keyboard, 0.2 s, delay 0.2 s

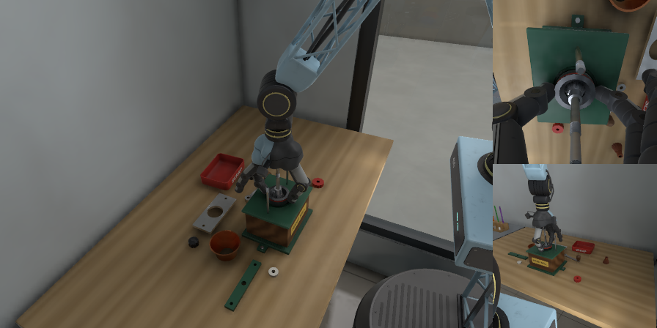R 43 641 668, 0 100 0, -87 0 48, 53, tips 0 -39 176, 30 99 175, 0 37 178, -30 95 176. Camera 767, -4 63 77, 100 6 0

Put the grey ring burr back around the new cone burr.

> z9 thumb 0 -6 0 middle 0 6 0
